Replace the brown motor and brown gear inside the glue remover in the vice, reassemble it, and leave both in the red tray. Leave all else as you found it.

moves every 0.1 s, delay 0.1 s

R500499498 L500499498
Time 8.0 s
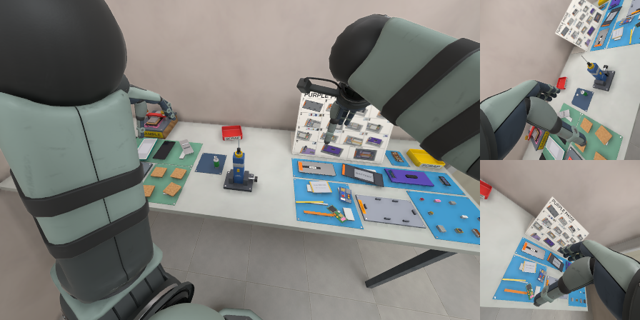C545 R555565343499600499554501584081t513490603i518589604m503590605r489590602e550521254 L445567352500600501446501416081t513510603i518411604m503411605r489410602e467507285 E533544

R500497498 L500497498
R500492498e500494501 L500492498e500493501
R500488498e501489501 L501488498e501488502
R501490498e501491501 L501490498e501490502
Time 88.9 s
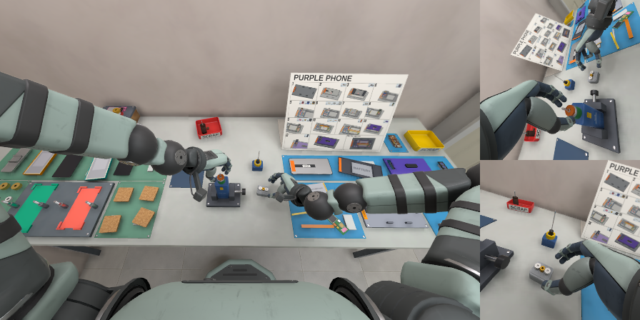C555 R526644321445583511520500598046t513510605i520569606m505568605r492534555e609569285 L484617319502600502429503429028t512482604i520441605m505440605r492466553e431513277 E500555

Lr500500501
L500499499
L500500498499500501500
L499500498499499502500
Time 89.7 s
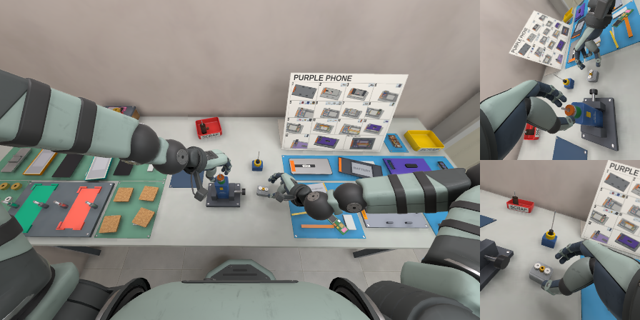C555 R526644321445583511520500598046t513510605i520569606m505568605r492534555e609569285 L484618319500600501430501429028t512481604i520441605m505440605r492466555e433512277 E500555

Lt500496500i500505500m500505500
hold
Lt500496500i500505500m500505500
Lt500497500i500505500m500505500
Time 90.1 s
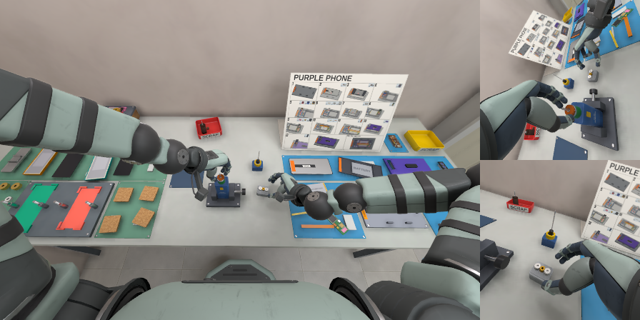C555 R526644321445583511520500598046t513510605i520569606m505568605r492534555e609569285 L484618319500600501430500429021t512478604i520445605m505444605r492466555e433512277 E500555

Lt500497500i500505500m500505500
Lt500497500i500505500m500505500
Lt500497500i500505500m500505500
Lt500497500m500504500
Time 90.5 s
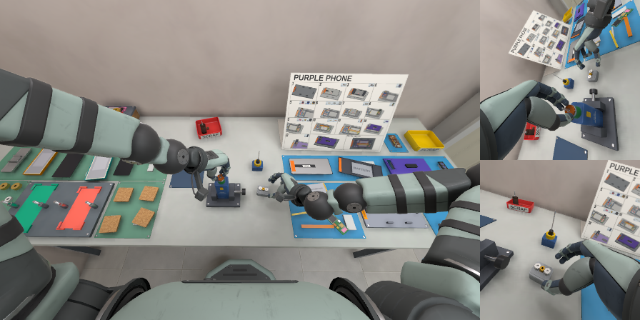C555 R526644321445583511520500598046t513510605i520569606m505568605r492534555e609569285 L484618319500600501430500429012t513475604i520451605m505450605r492466555e433512276 E500555

Lt500496500
Lt500496500
Lt500496500
Lt500499500i500501500m500501500
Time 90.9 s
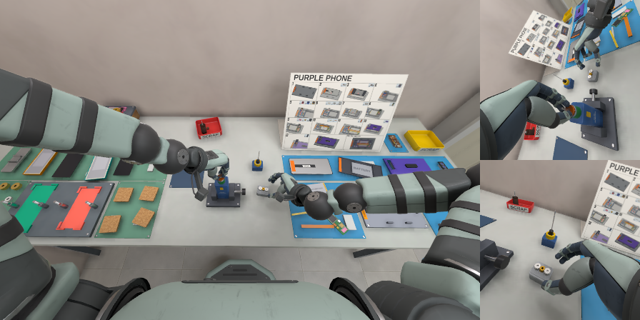C555 R526644321445583511520500598046t513510605i520569606m505568605r492534555e609569285 L484618319500600501430500429005t513471604i520453605m505453605r492466555e433512277 E500555

Lt500495499i500503499m500503499r500500499
L499500499t500498500i500499500m500499500r500500501
L499504498i500499500m500499500
L498508498r500500501
L498509498
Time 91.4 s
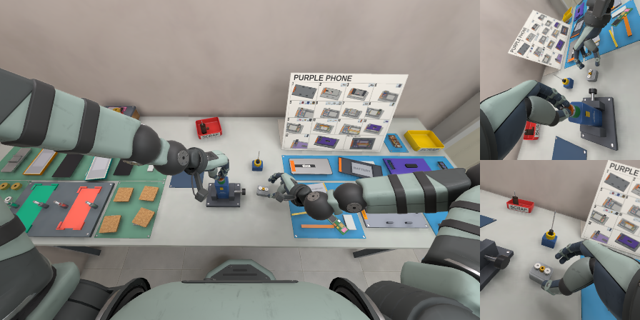C555 R526644321445583511520500598046t513510605i520569606m505568605r492534555e609569285 L484619319500600501430501429001t513468604i520454605m505454605r492466556e433512277 E500555

L497512498499500500500
L497514498
L497513498i501498501m500499501
L496512497i501496502
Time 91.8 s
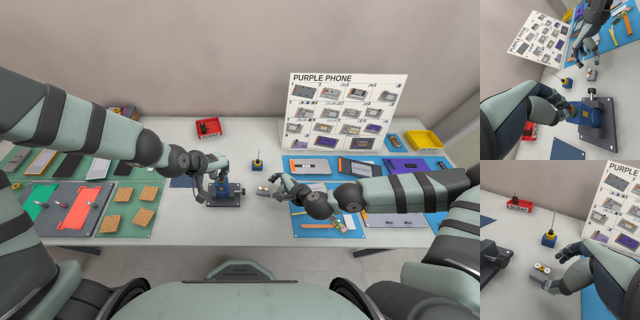C555 R526644322445583511520500598046t513510605i520569606m505568605r492534555e609569285 L484621320501600501430502429000t513468604i519456604m505455604r492466556e433515280 E500555

L496511497t500503500i501492502m500495502
L497506498t500507500i501487502m500490502
L498499499t500508500i501485502m500488502
L499492499t500508501i501485502m500488502
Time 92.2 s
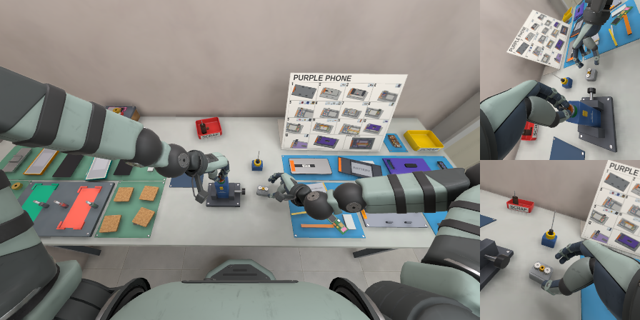C555 R526644322445583511520500598046t513510605i520569606m505568605r492534555e609569285 L483621319501600501430501429006t513471604i519453604m505452604r492466556e432514281 E500555

L500487499t500502500
L500484498t500499500i500502500m500501500
L500485497i500506499m500504499
L499491498
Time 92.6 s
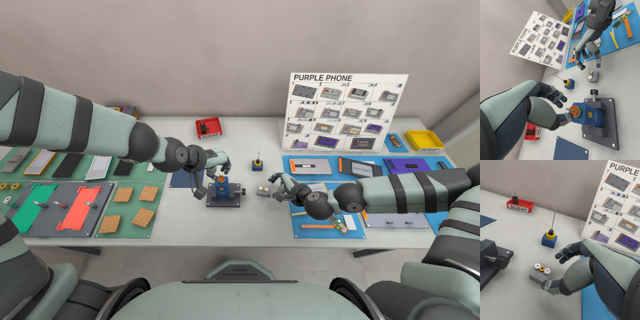C555 R526644321445583511520500598046t513510605i520569606m505568605r492534555e609569285 L483615319500600500430500429019t513475604i520443606m505444606r492466556e432511275 E500555

hold
Li500501500m500501500
hold
R499500499t500502500i500498500m500498500 L499499499i500501500m500501500
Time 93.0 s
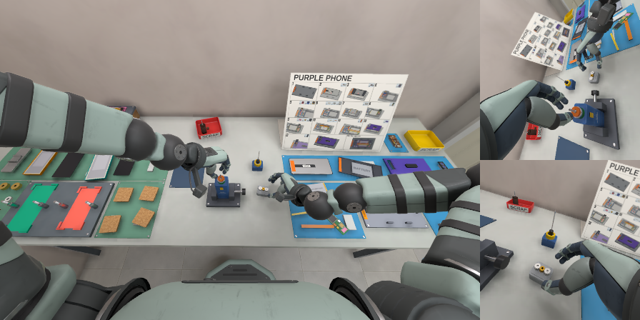C555 R526644321445583511520500598046t513510605i520569606m505568605r492534555e609569285 L483614319500600500430500429015t512474604i520447605m505447605r492466556e432510273 E500555

R496504499t500503500i500499500m500499500 L494495498500504500500t500498500
R493508500500499500500t500508499i500497499m500497499r500500499 L487490498500509500500t501493498i499503499m500503499r500500498
R491509501t500501500i501500500m501500500r500500501 L480486498500512500500t500499500i499500500m500501500r500500499
R491509501t500504500i500497500m500497500r500500499 L476484498500514500500t500496499i500502500m500502499
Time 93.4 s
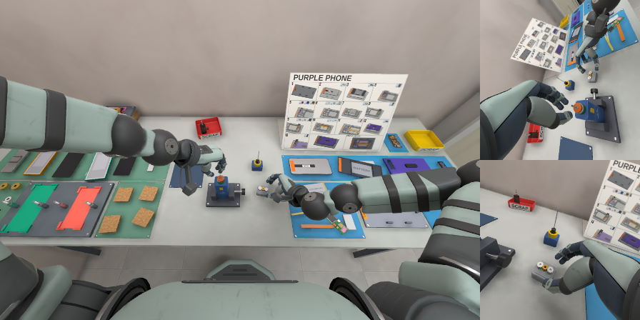C555 R524647322445583511519500598039t513514604i520566605m505566605r492534555e608570287 L480611319500600500424500435010t513471604i520449605m505448605r492466555e427510272 E500555

R492509500t500497500i500500501m500500501r500500501 L478487498500513500500t500503501i500499501m500500501r500500501
R494508500t500498500i500499500 L483491498500510500500t500502501
R495508500 L492495498500505500500
R496508500 L498498499
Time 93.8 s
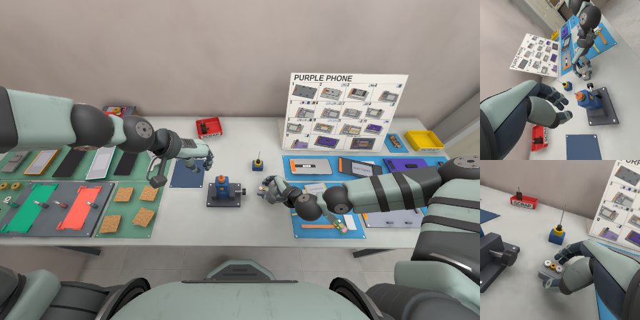C555 R522650322445583511519500598040t513513604i520566606m505566605r492534556e605573290 L472606318500600500414500449011t513472604i520448606m505449606r492466555e417511266 E500555

R497505500
hold
L500500499
Rt500502500i500498500m500498500
Rt500505500i500495500m500495500
Ri500495500
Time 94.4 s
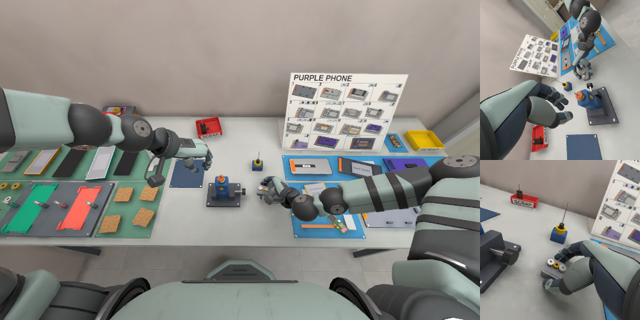C555 R520652323445583511519500598040t513513604i520565605m505566605r492534556e603575292 L472606318500600500414500450012t513473605i519448606m505449606r492466555e417512265 E500555

Rt500505500i500495500m500495500
Rt500504500i500495500m500495500
Rt500499500i500499500m500495500
Rt500502500i500498500m500499500
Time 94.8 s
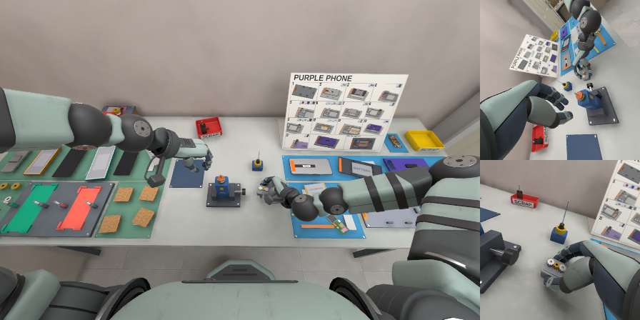C555 R520652323445583511519500598032t513517605i520561606m506561605r492534556e603575292 L472606318500600500414500450012t513473605i519448606m505449606r492466555e417512265 E500555

Rt501508499i499497499m499498499r500500498
Rt501513497i499495498m499497498
Rt501514497i499494498m499495498r500500497
R500499499i499493498m500494498
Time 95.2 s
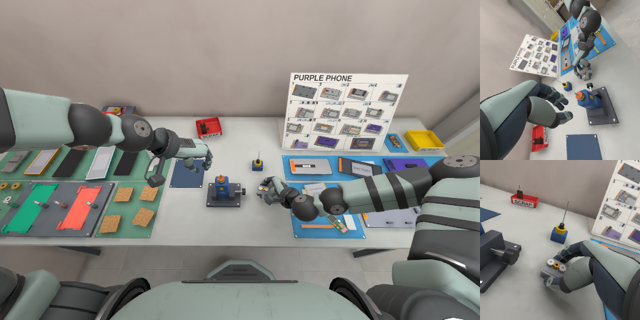C555 R520652322445583511519500598030t513517605i520560605m505561605r492534555e603575292 L472606318500600500414500450012t513473605i519448606m505449606r492466555e417512265 E500555

R500495499t500508498i500494499m500496499r500500498
R501491499r500500498
R501489500t500508499r500500498
R500490500r500500498e501493499
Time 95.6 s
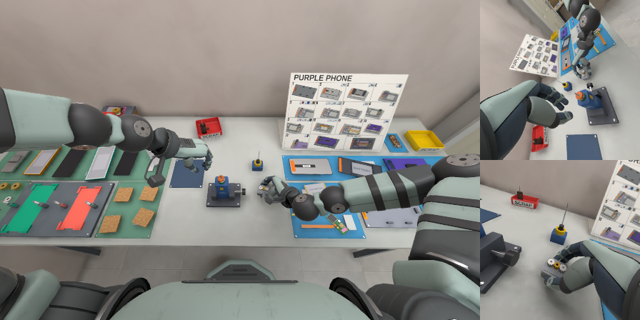C555 R521650322445583511519500598030t512518604i520560605m505560605r492534552e603573291 L472606318500600500414500450012t513473605i519448606m505449606r492466555e417512265 E500555

R499494499
R500498499r500500498
hold
R500499499
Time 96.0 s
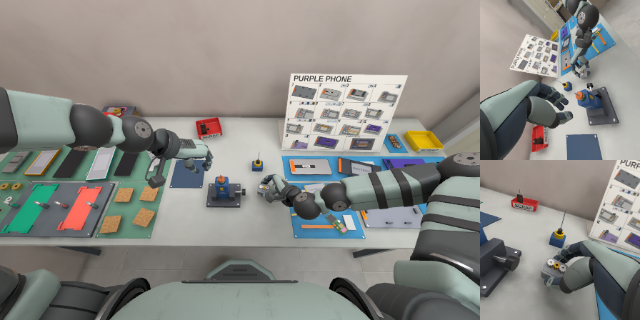C555 R521648323445583511519500598030t512517605i520559605m505560605r492534550e604572291 L472607318500600500414500450012t513473605i519448606m505449606r492466555e417512266 E500555

Rt502510498r500501498
hold
hold
R499500499
Rr500501499
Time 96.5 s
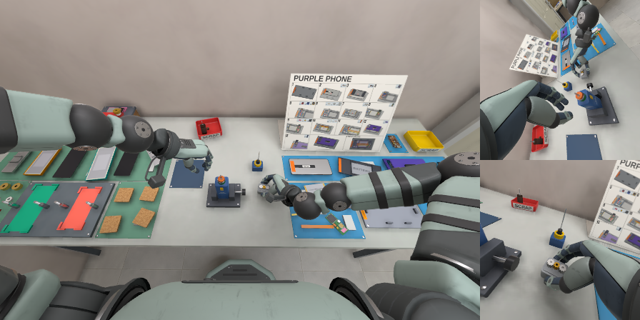C555 R521648323445583511519500598030t513518604i520560605m505560605r492535547e604572291 L472607318500600500414500450012t513473605i519448606m505449606r492466555e417512266 E500555

hold
hold
R497486498500498501500
R494471498500497501500
R487460499500497500500
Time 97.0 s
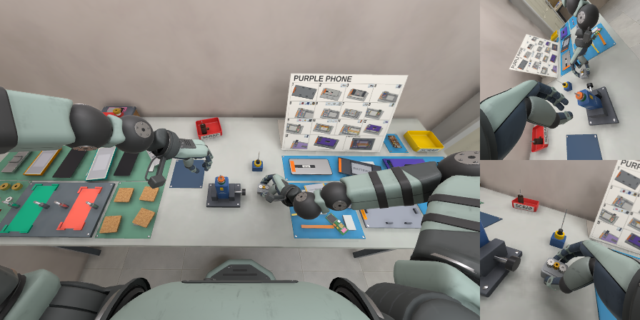C555 R520646322444582510518500598030t513518604i520560605m505560605r492536547e603570291 L472607318500600500414500450012t513473605i519448606m505449606r492466555e417512266 E500555

R479455498499496499500
R472454497500495499500t501510498m500496499
R467458497500496500500t501509498
R463462496500496500500e456458502
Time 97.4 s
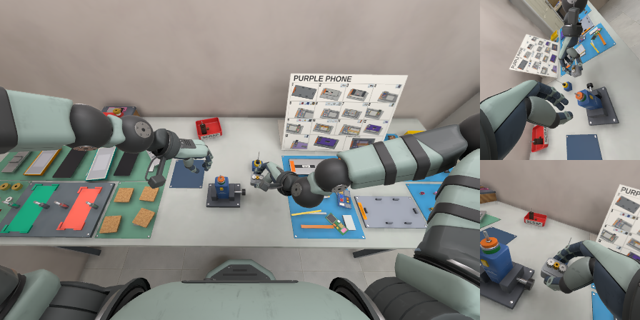C555 R511628322444582506511500599030t513518604i520560605m505560605r492536547e592548295 L472607318500600500414500450012t513473605i519448606m505449606r492466555e417512266 E500555

R460465496500495500500
R460472496500496500500t501510498
R462479496500496500500
R471491496
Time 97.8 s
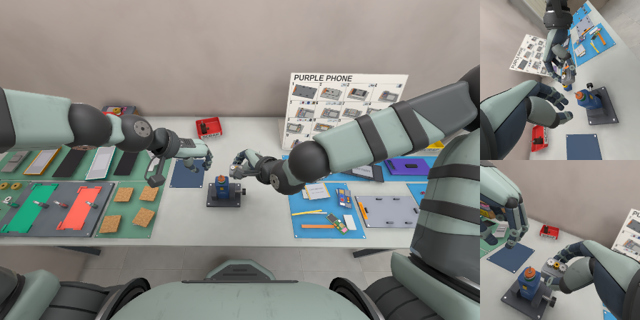C555 R494612320444583502505500600030t513517604i520560605m506560605r492536547e573531295 L472606318500600500414500450012t513473605i519448606m505449606r492466555e417512265 E500555

R481501497500498501500
R491507499
R498510499
R501511499
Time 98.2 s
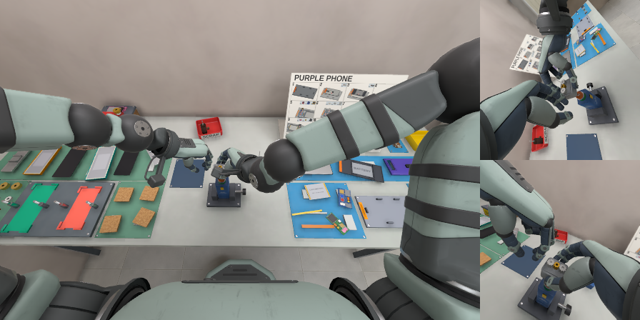C555 R485612319443582500501501600030t513517604i520560605m506560605r492536547e564529296 L472607318500600500414500450012t513473605i519448606m505449606r492466555e417512265 E500555

R501510499
R501506498
hold
hold
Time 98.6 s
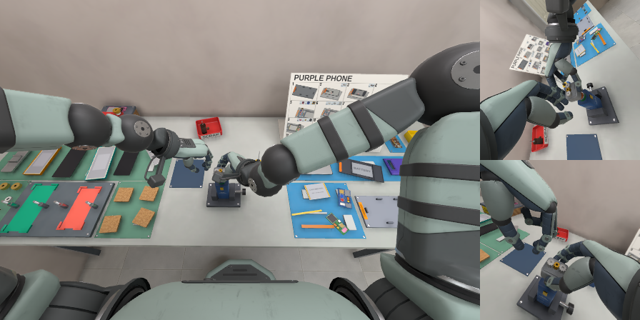C555 R485616319443582500501501600030t513517604i520560605m506560605r492536547e562532298 L472607318500600500414500450012t513473605i519448606m505449606r492466555e417512265 E500555

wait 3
R501499499
hold
R501499499
hold
hold
R500502498 L508500500
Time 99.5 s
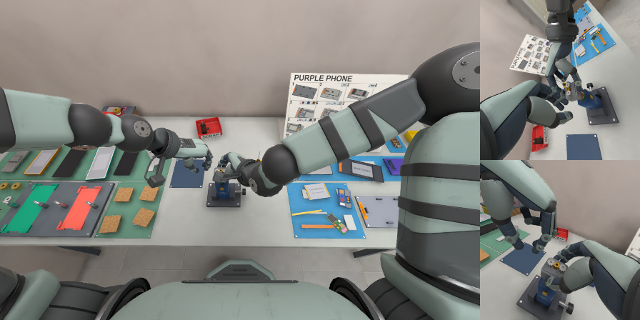C555 R485616319443582500501501600030t513517604i520560605m506560605r492536547e563532298 L472606318500600500414500450012t513473605i519448606m505449606r492466555e417512265 E500555

R499505497500500499500 L515501500
R500506498 L518503501
R500505499 L518503501
R500505499 L514505500
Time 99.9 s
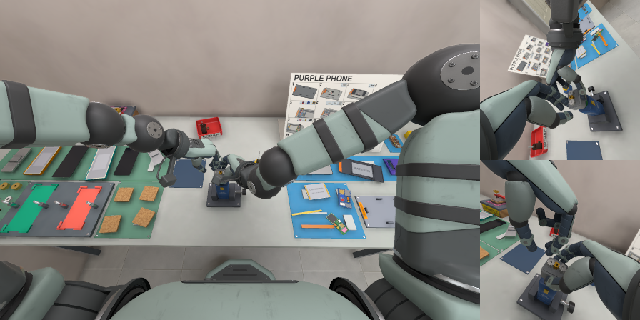C555 R485618319444583500501501600030t513517604i520560605m506560605r492536547e561533299 L478608319500600500414500450012t513473605i519448606m505449606r492466555e421511268 E500555

R501504498 L508507499
R500502498 L503504499
L501501499
hold
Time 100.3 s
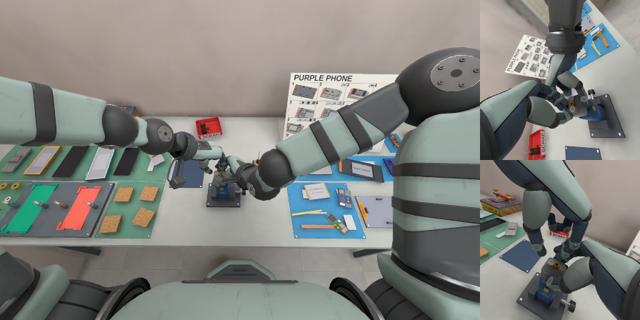C555 R485620319444583500501501600030t513517604i520560605m506560605r492536547e560534300 L480610319500600500414500450012t513473605i519448606m505449606r492466555e424512272 E500555

hold
R501500499t501512497i499494499r500500501 L500505498
Rt501519495i498490498m500492498 L500509498
R500500499501501500500t502524493i498487497m499489497 L500509499
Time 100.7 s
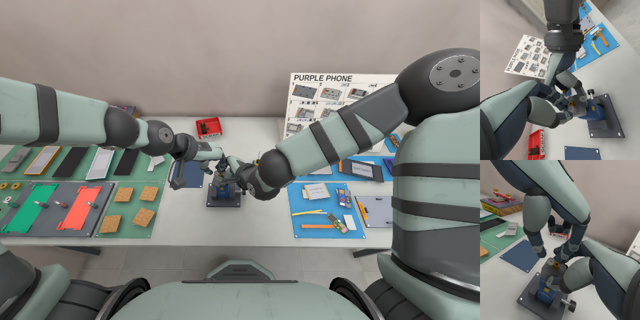C555 R485620319444583500501501600029t513518604i520560605m506560605r492536547e560534300 L480611319500600500414500450012t513473605i519448606m505449606r492466555e424512273 E500555

R500500498t502524493 L501507500
R500500498 L500505499
Rt503527491i499486496m500488496 L500505498
R500500499t503530489i499484496m500486495r500501499 L500508498m500498500
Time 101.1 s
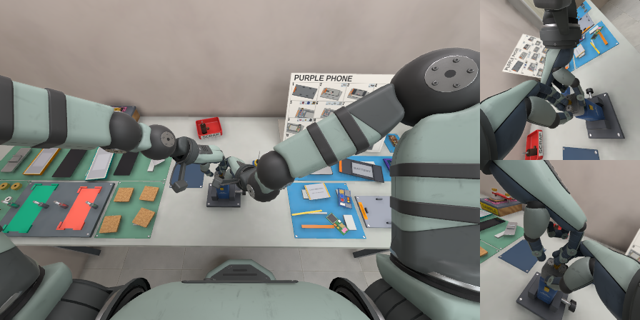C555 R485620319444583501502500600028t512518604i519559605m505560605r492536547e559534300 L481614319501600501414501450011t513473605i519449605m505449606r492466555e424514275 E500555

R500501499t504533487i498482495m500485494 L500511499i501499500
R500501500 L499514499
R500500500 L500513499i502493503m500498500
R500500499 L501512499i502490504
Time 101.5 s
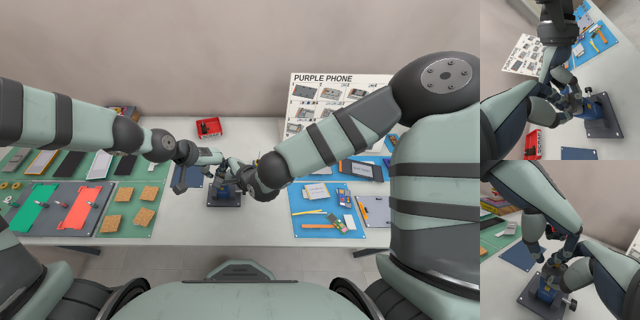C555 R485621319444583500502501600028t512519604i519559605m506560605r492537547e560536301 L480616320501600501414502450007t513473605i519457602m505449605r492466555e424515277 E500555

R500499499 L502511499i502488504
R501498499 L502510499i503485504m501498500
R501500500 L502511499i503484505
R501502500 Li503481505
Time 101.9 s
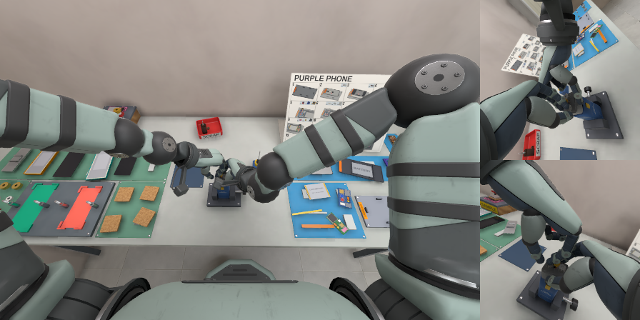C555 R485623319444583501502501600028t512519604i519560606m506560605r492537547e560537302 L481618320502600501414503450006t513473605i518459602m505450605r492466555e424516279 E500555

R501502500 L501510499i503479506m500497501
R500502500500499500500 L502503499i504478505m500496501
L502496499i504476505
L504489500i504476504
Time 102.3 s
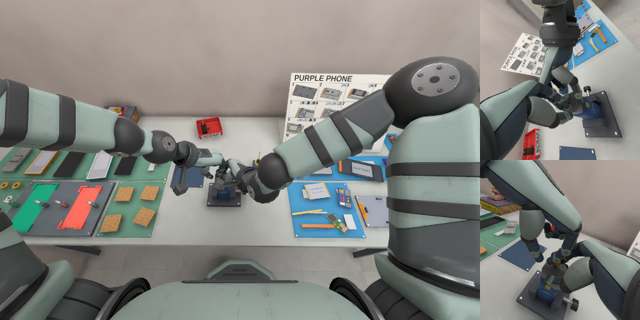C555 R485623320443582501502500600028t512519604i519559605m506560605r492537547e560538303 L480617320501600500414501449009t513473605i519456603m506447605r492466555e424516279 E500555

L505483500i504475504m500501500
L504488499i503480502m500502500
Rt503530489i499484495m499487495 Li500496500
Rt502523493i500487497m499490497 L500499499i498512499
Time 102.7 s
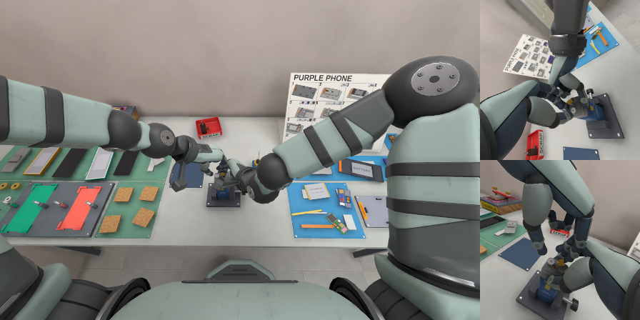C555 R484623319443582501501500600028t513519604i519559606m506559605r492537547e559537302 L481612319500600500414500450021t513473605i523431608m506447606r492466555e424513274 E500555

Li498516499
Rt501518495i499491498m499492498 L499499499i498514498
Rt500506499i499497499m500497499 L494497498
Rt501500500i499500500m500500499 L488495497
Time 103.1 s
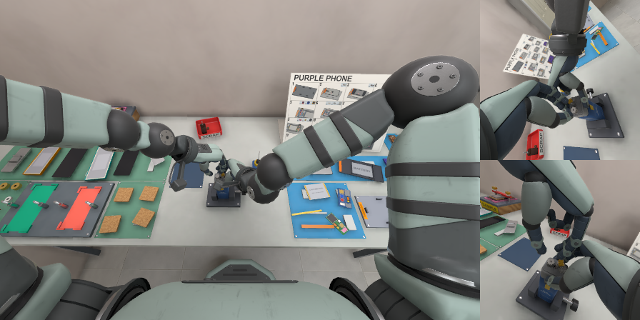C555 R485623319443582501501500600029t513518604i520559606m505560605r492537547e559537302 L480612319500600500414500450013t513473605i520447606m506448606r492466555e424513274 E500555

Rt500499500i499501500 L481495497
Rm500501500 L475498498
Ri500501500m500501500 L472499499
R501499499t500498500i500503500m500503501 L470500499
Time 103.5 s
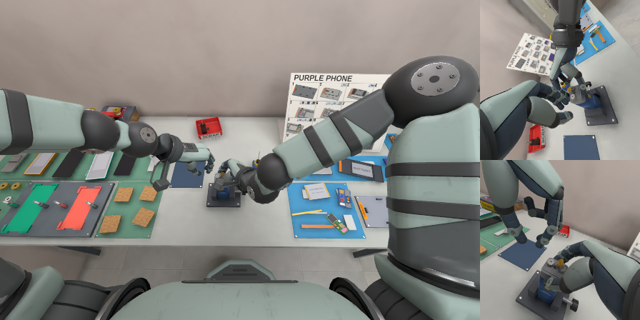C555 R485623319443582501501500600032t513516604i519561606m505561605r492537547e559537302 L471611318500600500414500450012t513473605i520448605m506448606r492466555e418513269 E500555

R505493498t500493499i500507499m500507500r500499502e509499498 L471501499e479507489
R508488498t500490499i500509499m500510500r500499504 L476500499e483506491
R509489499499497502500t500493500i500506500m500507500r500499504 L487500499e491503495
R508491501499494504500t500497500m500503500r500499504
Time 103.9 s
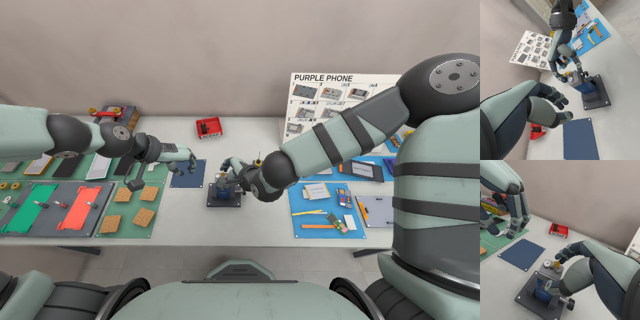C555 R487620319443582500501500600047t513509604i519568605m506569605r492536549e563536301 L459611318501600500414501450012t513473605i520448605m506448606r492466555e409515264 E500555

R508493502498489507500t500501500r500499504
R507493502498486510500t500501500m500499500r500499504
R506492503499484511500r500499503 L501499499
R505492503499484511500t500501501r500499502
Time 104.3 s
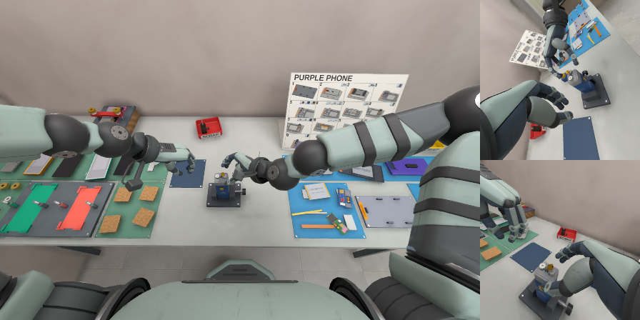C555 R489617320435575488484502599049t513508604i519570606m506570605r492534554e583544299 L459611318500600500414500450012t513473605i520448605m506448606r492466555e408516263 E500555

R504493503499487509500 L500499498501500500500
R504495502500490507500
R502497500500494504500
hold
